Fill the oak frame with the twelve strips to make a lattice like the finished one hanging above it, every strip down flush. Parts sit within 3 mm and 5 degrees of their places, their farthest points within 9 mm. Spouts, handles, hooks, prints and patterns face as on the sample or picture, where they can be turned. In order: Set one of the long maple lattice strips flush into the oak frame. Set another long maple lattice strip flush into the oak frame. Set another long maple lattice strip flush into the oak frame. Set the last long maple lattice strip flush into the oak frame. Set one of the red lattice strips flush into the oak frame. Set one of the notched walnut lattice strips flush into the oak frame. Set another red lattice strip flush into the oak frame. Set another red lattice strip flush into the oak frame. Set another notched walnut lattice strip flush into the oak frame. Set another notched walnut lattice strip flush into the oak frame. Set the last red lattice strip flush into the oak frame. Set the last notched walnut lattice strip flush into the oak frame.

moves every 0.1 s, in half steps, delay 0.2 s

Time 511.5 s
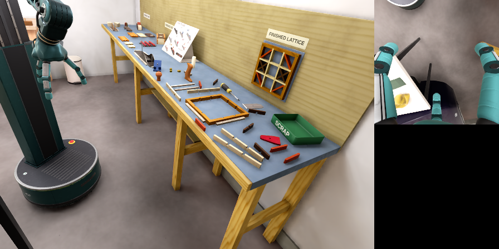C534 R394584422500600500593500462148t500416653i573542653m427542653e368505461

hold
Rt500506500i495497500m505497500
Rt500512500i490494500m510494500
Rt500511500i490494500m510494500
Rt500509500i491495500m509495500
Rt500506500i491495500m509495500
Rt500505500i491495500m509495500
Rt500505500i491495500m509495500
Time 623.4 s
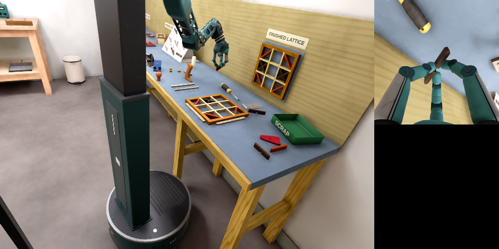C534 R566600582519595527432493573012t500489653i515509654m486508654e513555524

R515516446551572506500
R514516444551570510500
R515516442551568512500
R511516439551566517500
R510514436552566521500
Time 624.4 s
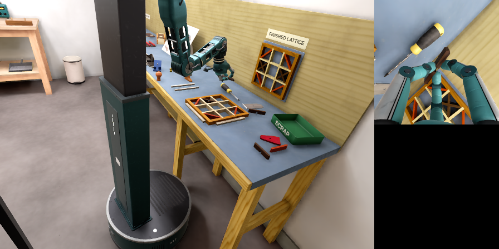C534 R573608550557564552546423544012t500489653i515509654m486508654e503576488

R497512425543564537500
R495512425540564538500
R493512424536564539500
R491510424533564540500
R489510423529566539500
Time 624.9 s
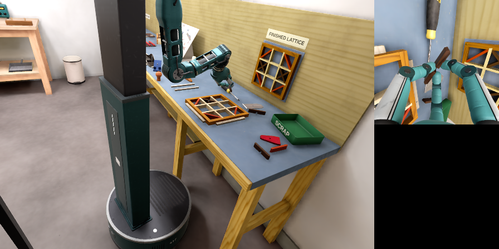C534 R573611530563566541577441477012t500489653i515509654m486508654e494580475

R487510422525568540500
R487512422523570541500
R487510422520570542500
R483510421516570543500
R483510423512570542500
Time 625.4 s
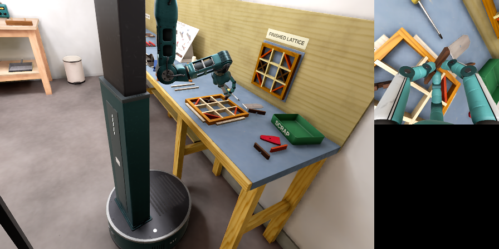C534 R570615508555581522559481421012t500489653i515509654m486508654e485580470

R483512423507570542500
R482512425505570544500
R484512432502564540500
R487512441498554537500
R489512455498542533500
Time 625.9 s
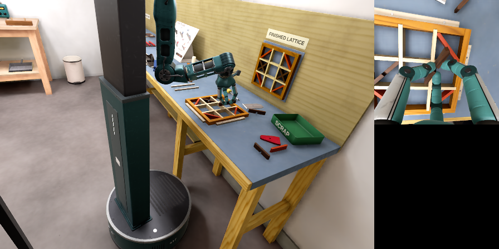C534 R564618487527596503501502400012t500489653i515509654m486508654e485580470

R493512470498528527500
R495512484498516520500
R499510491498508514500
R499508496498504508500
R500506500
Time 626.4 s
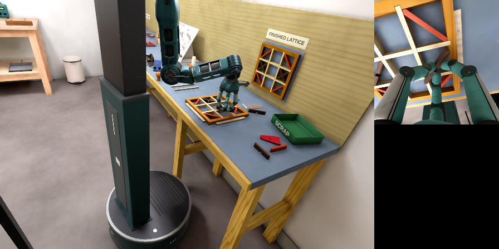C534 R561621478501600497473497404012t500489653i515509654m486508654e492580469

hold
hold
R500500500
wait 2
R500504500
R502508501
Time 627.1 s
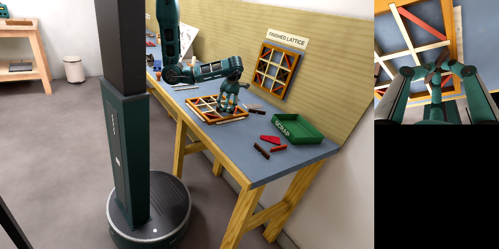C534 R561623477499600496472496404012t500489653i515509654m486508654e493580469

R500510500
R500508500
R500508500
R500508500
R500508500
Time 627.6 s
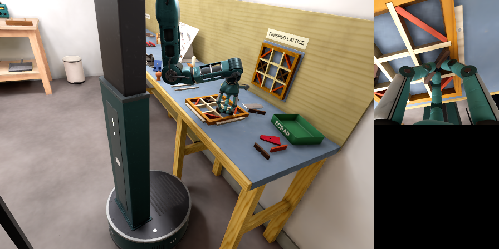C534 R561625477499600496472496404012t500489653i515509654m486508654e493580469

R498508499
R498506499
hold
hold
hold
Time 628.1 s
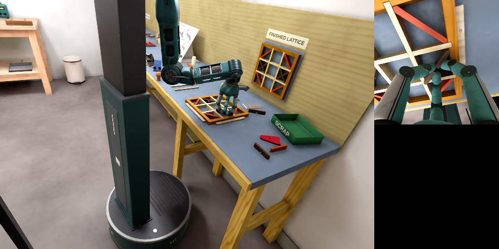C534 R561626477499600496472496404012t500489653i515508654m487508654e492580469

R500500500t500506497i498499499m502499499
R501498498t500501500i499500500m500500501
R499496497t500499500i501500500m499500500
R499496497t500499500i501501500m499501500
R500490500498500499500t500499499i502501499m498501499
R500482500t500498499i503502499m497501499
R501480504505502497500t500491498i506503499m494504499
R504486508511502497500t500490499
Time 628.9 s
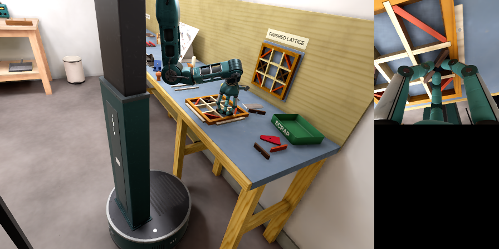C534 R561625477499600496472496404017t500486654i516509654m485509654e492580469

R505492512516502497500i502501500m497502500
R506498514516502497500t500497500i500500499
R503508511511502497500
R501516504m500500499
R497520501
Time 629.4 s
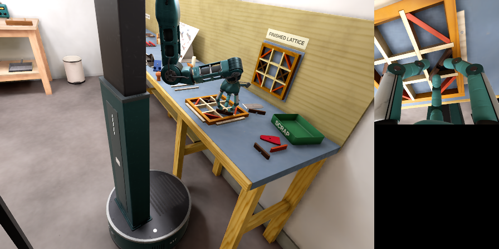C534 R562622480501600505470505405031t500476652i521512653m480512653e492580469

R498522499
R497524501
R496522501
R495520503
Ri502501502m498501502
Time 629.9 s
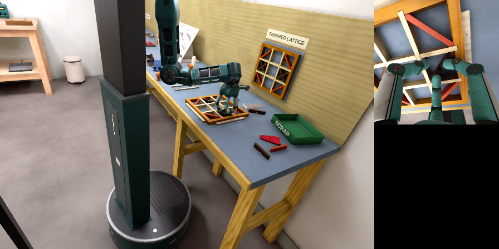C534 R562626480503600507470508405029t500476652i519511651m480511651e491580469

Ri502501503m497502503
Ri503502503
R497514501i503502504m496502504
R500496494501502503500
R504476482501506503500i504502504m495503504
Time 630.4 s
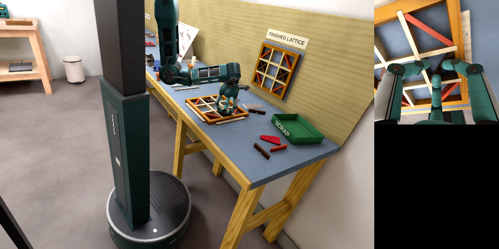C534 R562626480503600507470507405027t500476652i518511651m482510651e491580469

R516468457499514502500
R527474431497524501500i500500499m501500499
R533482410497532501500i499499498m502499498
R537490398497536501500
R541494393497536501500
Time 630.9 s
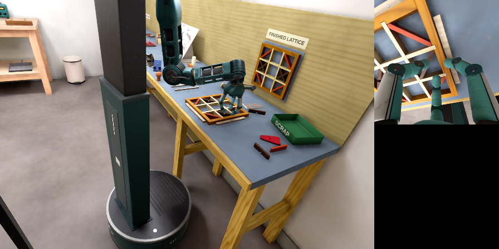C534 R566621469502600506457506410032t500476652i521512654m478512654e494580468

R541496393497536501500
R541498393495536503500
R539498393495538503500
R539500393497538501500
R541502393497536501500
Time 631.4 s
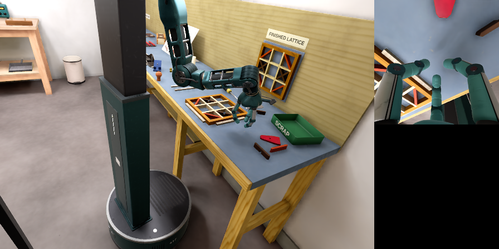C534 R577619440502600503429503429031t500476652i521512653m480512653e506577459

R537502405496532501500
R531504417496528501500
R523506434497522501500
R518508451497516501500
R511510472498510499500
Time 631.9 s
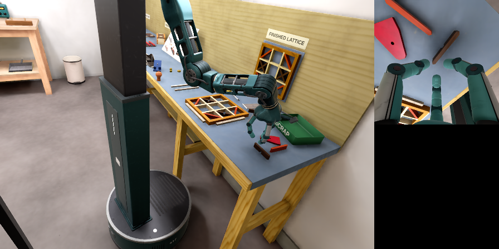C534 R586620414501600501411501454031t500476652i521512653m480512653e517570446

R507510485498506499500
R502508494
hold
hold
hold
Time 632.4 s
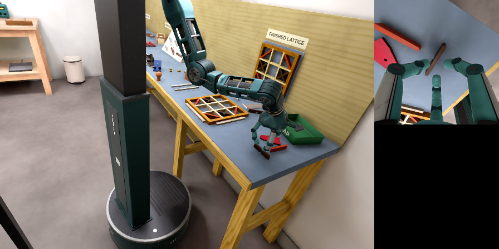C534 R588622408500600501408500460031t500476652i521512653m480512653e520567442

R499508502
R499516502
R499524502
R500526500
R500520500
R502514501
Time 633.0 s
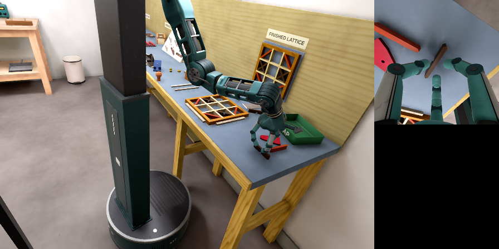C534 R588625409500600500408500460031t500476652i521512653m480512653e520568442

hold
R500502500
hold
hold
Rt500505502i496497501m504497501
Rt500507501
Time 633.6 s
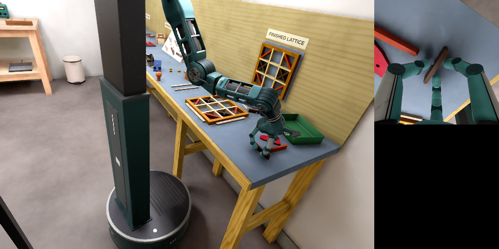C534 R588629409500600500408500460031t500476652i521512653m480512653e520567442

Rt500509500
Rt500512497i494497500m506497500
Rt500512496i494496499m506496499
Rt500512495i493496498m507496498
Rt500513495i491495497m508495497
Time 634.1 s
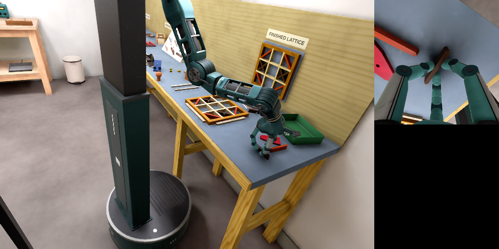C534 R588629409500600500408500460017t500487653i516509654m484509654e520567442

Ri490494495m509495496
Rm510494495
hold
hold
R499486504496494494500i490494495
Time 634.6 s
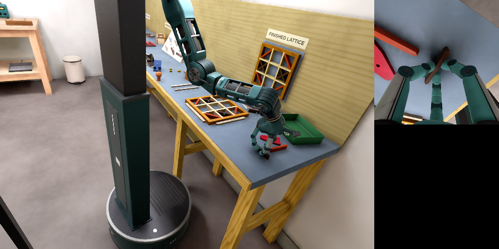C534 R588629409500600500408500460014t500488653i515508654m485508654e520567442

R496472507490486486500
R491466514485470481500
R489470522480454477500
R486476529474440477500
R485482533469430479500
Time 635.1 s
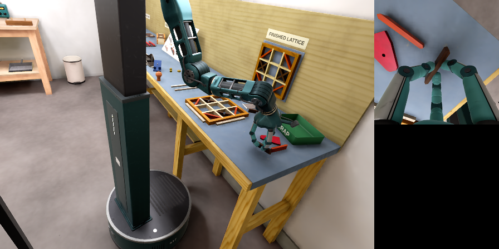C534 R588623410512599493416506445014t500488653i514508654m485508654e516571446

R485486535466426483500
R485488535463426486500
R484490537459426489500
R484492537456426492500
R484494537453428495500
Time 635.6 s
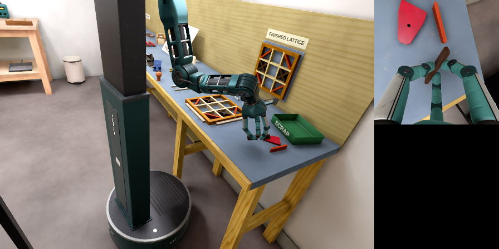C534 R584618419538590479467492406014t500488653i514508654m485508654e506576454

R485494535453430497500
R486494536450432499500
R486496536449432502500
R484496537448432504500
R484496537448434506500
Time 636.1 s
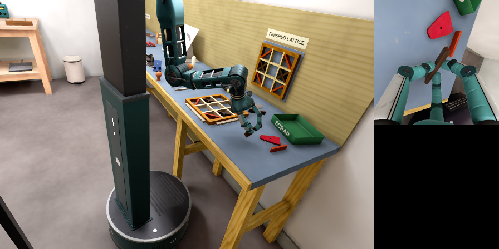C534 R580616429558577473528450418014t500488653i514508654m485508654e498579462

R486496537445436507500
R486494537444436509500
R486494537446436512500
R486496536446436512500
R485496535447436514500
